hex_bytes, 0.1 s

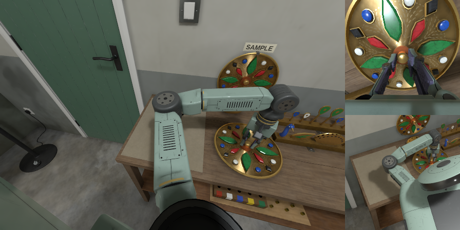R 341 495 330, 0 100 0, -78 0 63, 27. Base. Camera 1312, 0 70 72, 100 0 0

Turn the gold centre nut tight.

8008008007FD7FFA6CE17800800800
